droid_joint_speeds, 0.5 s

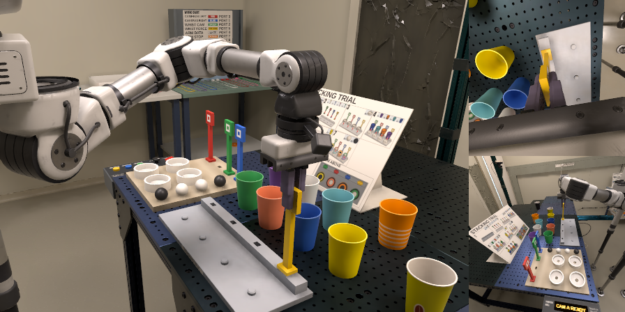R joints -33 107 81 118 71 90 4, 606 -196 185, 0 1 -100, -100 -1 0, 9. Torso joints 605. Base. Camera 214 -676 492, 47 81 -35, 87 -49 1

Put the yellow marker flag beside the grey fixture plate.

[0.00, 0.00, 0.01, 0.00, 0.00, 0.00, 0.00, 0.74, 0.000, 0.000, 0.000, 0.000]
